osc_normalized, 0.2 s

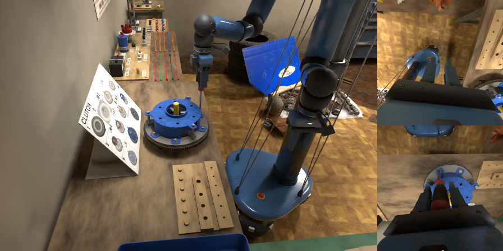R 475 114 243, 0 1 -100, -17 99 1, 43. L 223 472 202, 1 2 -100, 99 -14 1, 24. Base. Camera 625 1011 742, -9 -78 -63, -99 10 1

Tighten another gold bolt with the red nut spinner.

[0.002, 0.003, -0.001, 0.001, 0.000, 0.704, 0.08, 0.000, 0.000, 0.000, 0.000, 0.000, 0.000, 0.49, 0.000, 0.000, 0.000]
